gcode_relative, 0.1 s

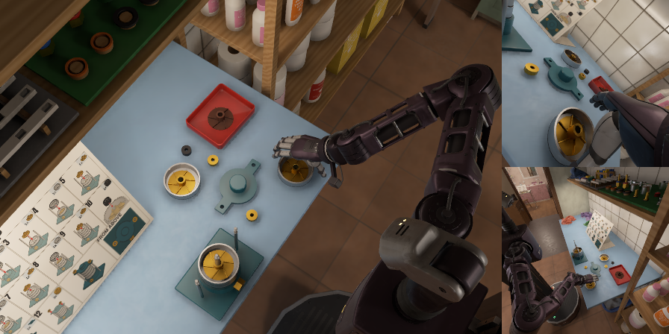R 391 -255 50, 7 2 -100, 97 22 7, 81, tips 13 -24 96, 18 102 96, 3 103 97, -11 103 94, -24 99 77. Base. Camera 160 277 1305, 24 -33 -91, -81 -59 1

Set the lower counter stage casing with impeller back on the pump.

G91 G1 X0.2 Y0.0 Z-6.5
